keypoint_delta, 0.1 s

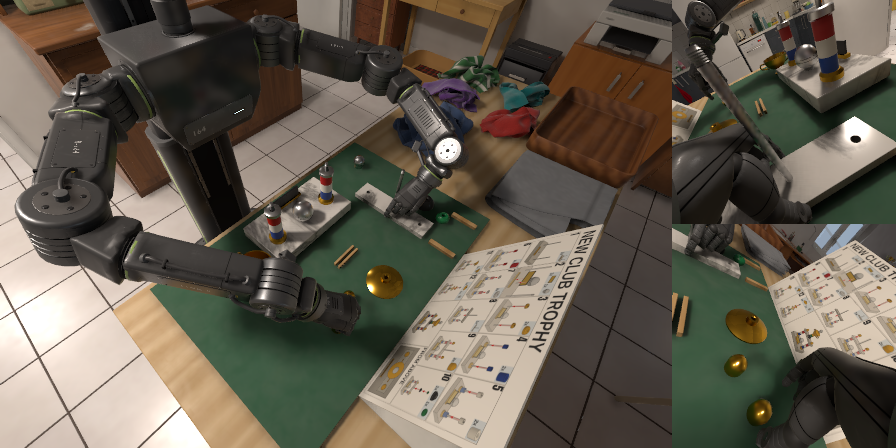R 23 596 222, 0 100 0, 100 0 6, 34, tips 13 7 105, 13 71 106, 5 37 62, -8 33 55, -18 33 50. L 176 634 544, -22 96 19, 66 0 76, 33, tips 13 -8 104, 13 -70 105, 5 -37 55, -8 -33 50, -18 -34 44. Base. Camera 657, 2 79 61, 100 -3 0

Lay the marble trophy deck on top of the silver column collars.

R500500500495500500504500500t500499500i500500500m500501500r500500500l500500500 L501489501488500488509500509t502469493i503532492m500499498r500499498l501500500 B500500500
